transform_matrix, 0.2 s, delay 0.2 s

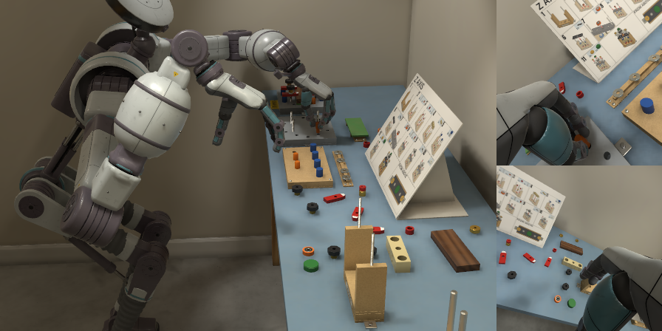R 469 -601 1086, 1 0 -100, 96 -26 1, 119, tips 21 -14 152, 30 130 154, 6 130 155. L 720 40 869, 0 1 -100, -96 27 0, 5, tips 21 -45 153, 34 -71 155, 8 -70 154. Base. Camera 430 -2045 1696, 2 91 -42, 100 -4 -3
right matrix: 0.263 0.965 0.009 0.469 0.965 -0.263 0.004 -0.601 0.006 0.008 -1.000 1.086; gripper: 0.119; thumb: 0.021 -0.014 0.152; index: 0.030 0.130 0.154; middle: 0.006 0.130 0.155
left matrix: -0.271 -0.962 -0.001 0.720 -0.962 0.271 0.008 0.040 -0.007 0.003 -1.000 0.869; gripper: 0.005; thumb: 0.021 -0.045 0.153; index: 0.034 -0.071 0.155; middle: 0.008 -0.070 0.154
base: 0.000 0.000 0.000

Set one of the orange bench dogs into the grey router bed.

right matrix: 0.263 0.965 0.009 0.469 0.965 -0.263 0.004 -0.601 0.006 0.008 -1.000 1.087
left matrix: -0.271 -0.963 0.000 0.721 -0.962 0.271 0.008 0.040 -0.008 0.002 -1.000 0.858; gripper: 0.000; thumb: 0.022 -0.052 0.151; index: 0.033 -0.065 0.153; middle: 0.008 -0.069 0.154
